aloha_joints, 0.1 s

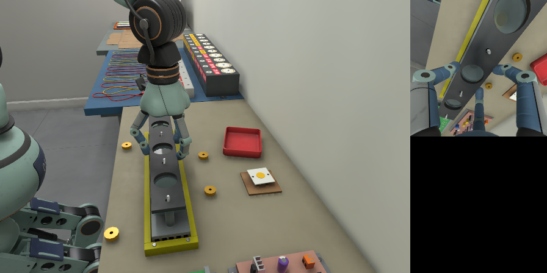R joints 41 17 115 11 39 -31, 308 -281 88, 1 -1 -100, 95 -30 1, 62, tips 0 -46 146, 30 19 145, -30 19 145. Torso joints 197. Base. Camera 142 -744 414, 41 75 -52, 88 -47 1
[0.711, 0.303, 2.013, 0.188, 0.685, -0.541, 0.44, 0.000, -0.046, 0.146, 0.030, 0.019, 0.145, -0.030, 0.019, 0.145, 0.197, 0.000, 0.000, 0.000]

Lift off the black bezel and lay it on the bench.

[0.713, 0.297, 2.015, 0.187, 0.691, -0.541, 0.33, 0.000, -0.029, 0.143, 0.025, 0.007, 0.142, -0.025, 0.006, 0.142, 0.197, 0.000, 0.000, 0.000]
